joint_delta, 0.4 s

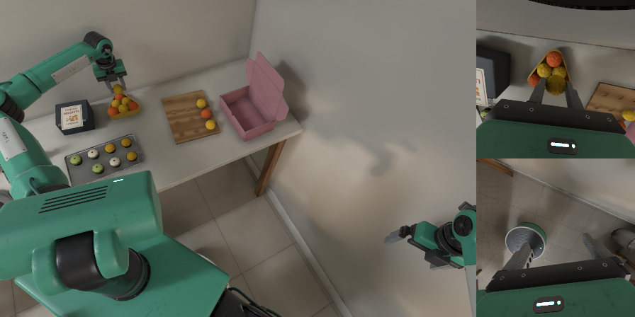R joints 0 109 10 106 111 -94 18, 448 -529 1123, 0 0 -100, 0 -100 0, 110. L joints 87 76 -87 81 -90 89 -120, 564 619 949, 1 -1 -100, 82 -57 2, 40. Torso joints 603. Base. Camera 79 -161 1785, 48 19 -86, 50 -86 9

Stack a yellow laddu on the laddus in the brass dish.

L501506504489498505481499 B500500500
